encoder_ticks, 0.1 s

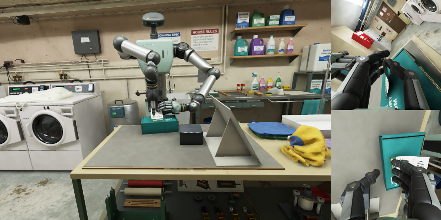R joints 95 3 -121 61 -70 29 -31, 575 -56 980, -21 1 -98, -98 0 21, 27, tips 0 -23 145, 23 21 146, 0 22 147, -23 21 146. L joints 44 41 -91 85 1 47 76, 459 -14 962, -1 -100 1, -53 0 -85, 0, tips 0 8 144, 23 -1 145, 0 -7 147, -23 -2 146. Torso joints 857. Base. Camera 1542 -80 1222, -97 10 -24, 11 99 -4
3132,2080,666,2746,1246,2384,1695,27,0,-23,145,23,21,146,0,22,147,-23,21,146,2548,2520,1011,3012,2064,2586,2910,0,0,8,144,23,-1,145,0,-7,147,-23,-2,146,857,0,0,2048

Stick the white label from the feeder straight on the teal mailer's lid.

3132,2081,668,2748,1247,2382,1697,27,0,-23,145,23,22,146,0,22,147,-23,22,146,2547,2520,1011,3012,2065,2586,2910,0,0,2,142,23,-1,145,0,2,143,-23,0,145,857,0,0,2048
